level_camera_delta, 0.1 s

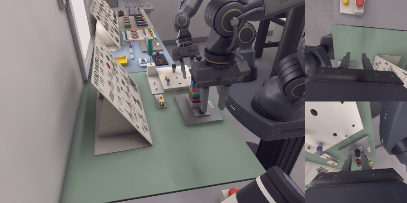R 136 448 851, 12 83 -55, 96 -24 -16, 27. L 141 340 472, 0 100 0, -99 0 -15, 36. Base. Camera 1323, -2 56 83, 100 4 0

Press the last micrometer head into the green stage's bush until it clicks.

R494499525499537468500 L500500500 B500500500
